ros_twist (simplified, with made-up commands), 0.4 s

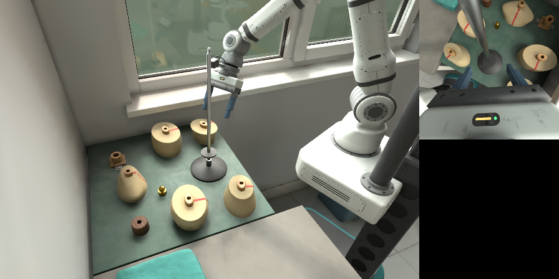R 411 350 239, -10 47 -88, 98 20 0, 80. Base. Camera -158 886 721, 59 -53 -61, -66 -75 0

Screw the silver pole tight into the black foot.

twist: {linear: {x: 0.010, y: 0.037, z: -0.194}, angular: {x: 0.34, y: 0.12, z: 0.61}}
gripper: {position: 0.080}
cmd_vel: {linear: {x: 0.000, y: 0.000}, angular: {z: 0.000}}
